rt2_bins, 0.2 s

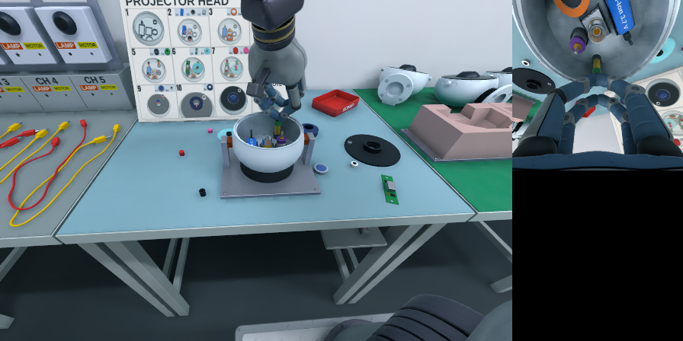R 718 104 872, 35 -20 -91, 50 87 0, 0, tips 18 -6 146, 18 3 144, -18 5 145, -18 -4 145. Base. Head -4 43. Camera 317 184 1071, 73 -5 -68, -7 -100 0

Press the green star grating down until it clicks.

0 126 132 135 128 128 137 255 128 108 140 128 151 146 128 151 147 128 105 147 128 128 128 128 128
